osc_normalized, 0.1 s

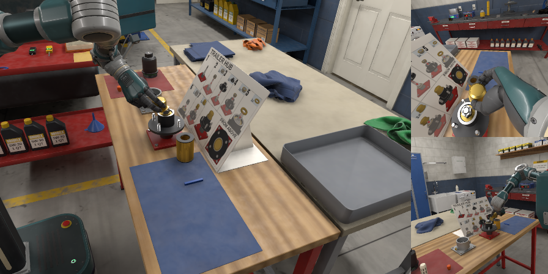R 523 -205 171, 65 -12 -75, -18 -98 0, 39, tips 15 20 124, 24 74 125, 6 75 125, -10 42 56, -22 41 51. Base. Camera 237 -1024 633, 41 71 -57, 88 -47 4

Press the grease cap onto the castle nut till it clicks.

[0.061, 0.061, -0.009, -0.003, 0.006, 0.044, 0.49, 0.000, 0.000, 0.000, 0.000, 0.000, 0.000, 0.000, 0.000, 0.000, 0.000, 0.000, 0.000, 0.000, 0.000, 0.000, 0.000, 0.000, 0.000]
